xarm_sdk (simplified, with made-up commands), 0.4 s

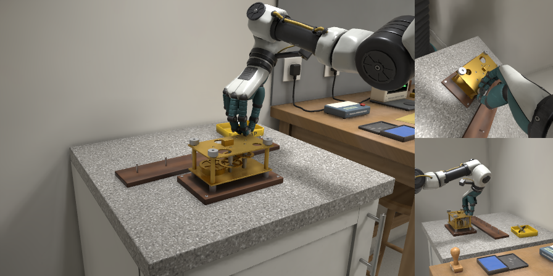R 506 -446 976, 0 -1 -100, 27 96 -1, 14, tips 15 32 124, 24 61 125, 6 61 125, -10 41 65, -21 39 59. Base. Camera 200 306 1227, 45 -83 -32, -88 -48 0
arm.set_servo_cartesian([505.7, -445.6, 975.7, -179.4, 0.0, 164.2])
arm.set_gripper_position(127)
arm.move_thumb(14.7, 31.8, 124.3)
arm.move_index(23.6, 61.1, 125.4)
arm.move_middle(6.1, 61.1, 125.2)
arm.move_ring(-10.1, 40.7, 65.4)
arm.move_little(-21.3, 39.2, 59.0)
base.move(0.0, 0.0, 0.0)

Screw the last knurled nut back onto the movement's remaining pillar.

arm.set_servo_cartesian([503.9, -444.9, 975.6, -179.6, 0.3, 125.4])
arm.set_gripper_position(0)
arm.move_thumb(16.2, 42.9, 121.0)
arm.move_index(22.5, 55.9, 123.5)
arm.move_middle(6.0, 54.3, 122.5)
arm.move_ring(-10.1, 40.6, 61.2)
arm.move_little(-20.3, 40.3, 55.1)
